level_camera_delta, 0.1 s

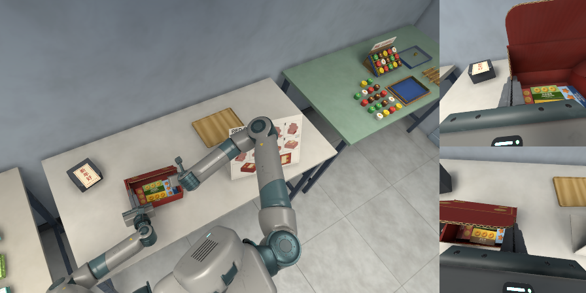R -43 1289 686, -23 83 51, 92 2 39, 2. L -248 1324 602, -41 31 86, 90 -3 44, 2. Base. Camera 1438, 10 83 56, 99 -12 0

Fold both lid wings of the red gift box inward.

R504512493511500505498 L500510495510500505498 B500500500
